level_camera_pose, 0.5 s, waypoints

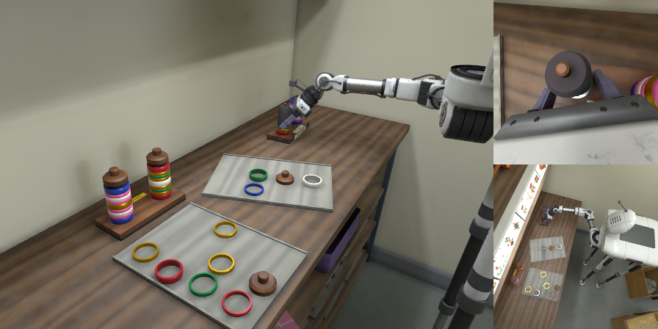R 161 523 1338, -63 77 9, 15 1 99, 69. Base. Camera 588, 1 47 88, 100 -3 0
R540631584437577509515501599069 B500500500

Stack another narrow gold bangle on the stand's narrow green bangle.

R540608583437577509514501599069
